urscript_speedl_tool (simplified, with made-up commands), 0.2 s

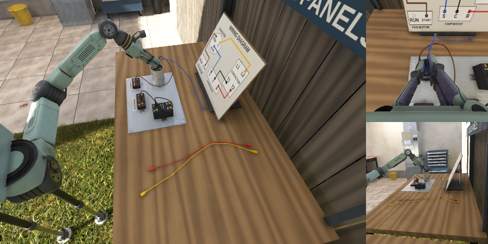R -138 536 795, 68 72 15, 21 0 -98, 10. Base. Camera 1522, 0 79 62, 100 1 0

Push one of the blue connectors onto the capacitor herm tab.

speedl(in_tool([-0.008, 0.001, -0.010, 0.01, -0.33, 0.05]), a=5)
rq_move(255)
set_base([0.000, 0.000, 0.00])
